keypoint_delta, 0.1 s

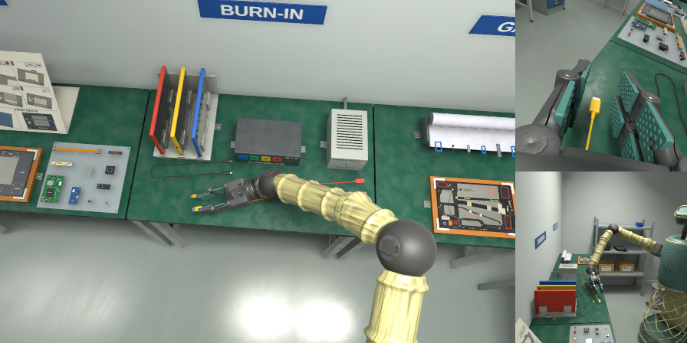R -165 1232 341, -92 37 -16, -17 1 98, 34. Base. Camera 1306, 0 94 34, 100 0 0

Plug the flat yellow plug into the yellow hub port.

R492514503498499501499498501 B500500500
